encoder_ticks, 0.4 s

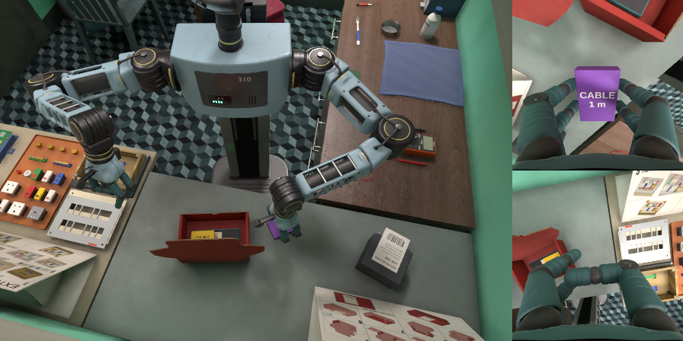R joints 87 75 -64 128 -95 103 -20, 422 -300 1082, 32 -12 -94, -34 -94 0, 0, tips 18 -30 131, 19 -21 84, -19 30 131, -19 -30 131. L joints 84 45 -90 110 -96 88 -90, 441 149 921, 1 0 -100, -90 -43 -1, 50, tips 18 33 131, 19 -34 131, -19 -33 131, -19 33 131. Torso joints 688. Base. Camera 748 105 1834, -47 -4 -88, -3 100 -3
3040,2904,1324,3510,962,3218,1822,0,18,-30,131,19,-21,84,-19,30,131,-19,-30,131,3007,2560,1028,3297,958,3048,1028,50,18,33,131,19,-34,131,-19,-33,131,-19,33,131,688,0,0,2048

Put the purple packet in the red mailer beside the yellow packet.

3040,2905,1325,3512,963,3218,1823,0,18,-30,131,19,-21,84,-19,30,131,-19,-30,131,3010,2271,1012,3113,963,3043,939,35,18,28,130,19,-26,130,-19,-25,130,-19,25,130,688,0,0,2048
